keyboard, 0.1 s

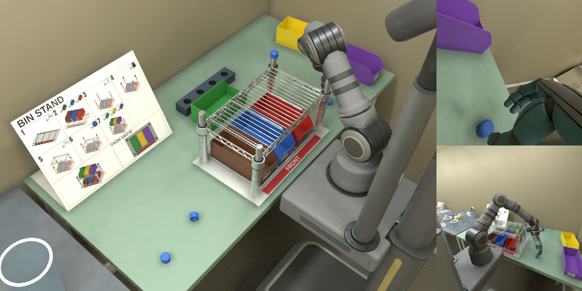R 402 1083 1238, 0 100 0, 98 0 -19, 43, tips 13 12 104, 18 67 105, 3 67 105. Base. Camera 1146, 1 74 67, 100 -1 0

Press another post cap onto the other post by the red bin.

> f8
